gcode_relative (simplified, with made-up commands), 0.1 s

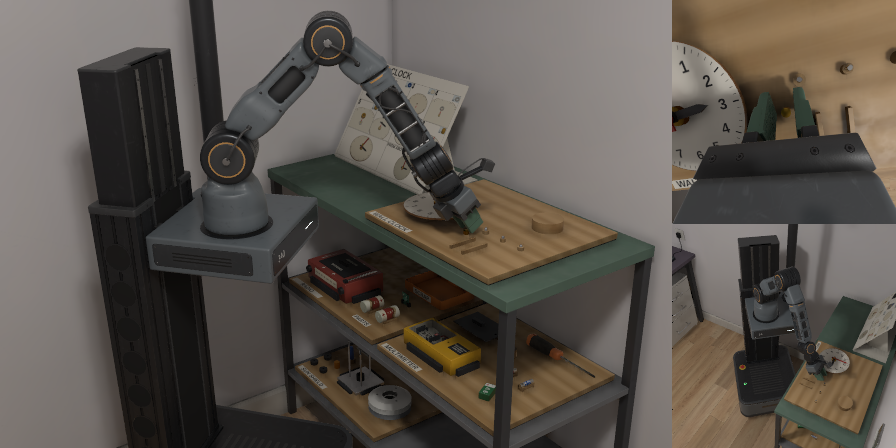R 535 201 47, 38 40 -83, 72 -69 0, 24. Base. Camera 793 -1488 765, -30 87 -39, 95 31 -4

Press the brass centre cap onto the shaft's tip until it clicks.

G91 G1 X0.2 Y0.2 Z-1.5
